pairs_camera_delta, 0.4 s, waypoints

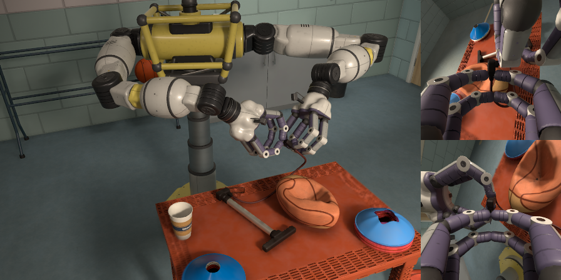R 258 8 1383, 75 43 50, -39 90 -18, 0, tips 30 -13 210, 29 13 211, -29 9 209, -29 -9 209. L 322 46 1353, -38 90 -19, -48 -1 88, 9, tips 30 18 211, 29 -17 211, -29 -1 207, -29 17 208. Camera 1639, -4 -87 -50

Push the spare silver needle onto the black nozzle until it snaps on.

R: position x=+2 y=+0 z=-3 rotation rx=+0.2 ry=-0.1 rz=+0.0 thumb thumb_x=+0 thumb_y=+19 thumb_z=-14 index index_x=+0 index_y=-31 index_z=-23 middle middle_x=+0 middle_y=-30 middle_z=-21 ring ring_x=+0 ring_y=+30 ring_z=-21 | L: position x=+3 y=+0 z=-3 rotation rx=+0.3 ry=-0.8 rz=+0.1 grip=-9 thumb thumb_x=+0 thumb_y=-23 thumb_z=-14 index index_x=+0 index_y=+32 index_z=-21 middle middle_x=+0 middle_y=+26 middle_z=-20 ring ring_x=+0 ring_y=-29 ring_z=-18
